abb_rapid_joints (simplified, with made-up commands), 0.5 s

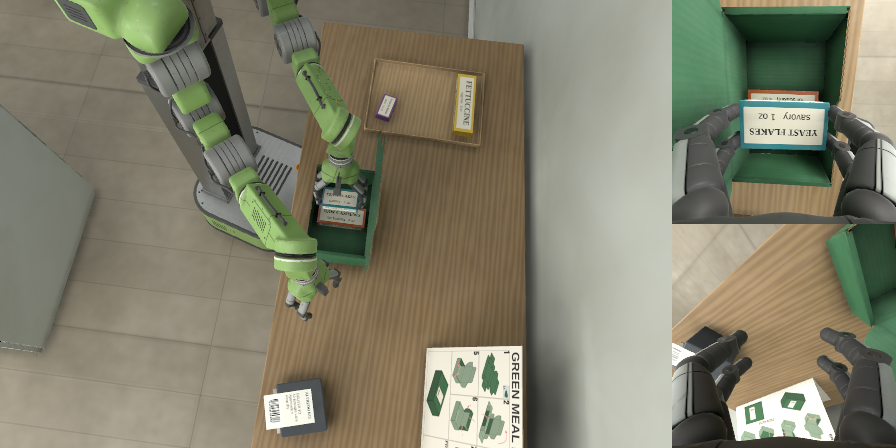R joints 32 2 79 34 53 -134 -56, 522 -460 974, 17 -5 -98, 26 97 0, 81, tips 18 -48 146, 18 49 147, -18 48 146, -18 -48 147. L joints -43 1 78 26 41 -112 98, 461 -188 921, 12 -22 -97, -95 -30 -5, 93, tips 19 55 147, 18 -55 147, -18 -55 147, -18 54 147. Torso joints 695. Base. Camera 645 -649 2089, -13 31 -94, 91 42 1
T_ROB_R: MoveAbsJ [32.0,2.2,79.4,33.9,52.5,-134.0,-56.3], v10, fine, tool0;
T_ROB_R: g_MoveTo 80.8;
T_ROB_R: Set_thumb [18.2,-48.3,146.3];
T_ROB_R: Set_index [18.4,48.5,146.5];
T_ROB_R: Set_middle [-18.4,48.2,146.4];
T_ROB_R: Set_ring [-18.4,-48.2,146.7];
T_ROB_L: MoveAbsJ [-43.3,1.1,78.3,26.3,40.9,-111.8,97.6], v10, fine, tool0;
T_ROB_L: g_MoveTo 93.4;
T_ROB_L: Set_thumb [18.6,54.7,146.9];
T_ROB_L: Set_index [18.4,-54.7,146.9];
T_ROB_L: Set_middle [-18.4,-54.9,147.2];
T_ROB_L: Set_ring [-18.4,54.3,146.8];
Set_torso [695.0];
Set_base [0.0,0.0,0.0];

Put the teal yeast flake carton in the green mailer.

T_ROB_R: MoveAbsJ [31.9,1.9,79.9,34.0,52.7,-134.3,-56.0], v10, fine, tool0;
T_ROB_R: g_MoveTo 81.1;
T_ROB_R: Set_thumb [17.6,-48.1,146.8];
T_ROB_R: Set_index [18.4,48.2,146.6];
T_ROB_R: Set_middle [-18.4,47.9,146.4];
T_ROB_R: Set_ring [-18.4,-48.5,146.7];
T_ROB_L: MoveAbsJ [-46.3,30.6,53.8,14.0,37.8,-102.0,95.7], v300, fine, tool0;
T_ROB_L: g_MoveTo 78.4;
T_ROB_L: Set_thumb [18.6,45.7,147.2];
T_ROB_L: Set_index [18.4,-39.1,147.1];
T_ROB_L: Set_middle [-18.4,-39.2,147.9];
T_ROB_L: Set_ring [-18.4,36.0,146.9];
Set_base [-0.1,-0.1,0.0];
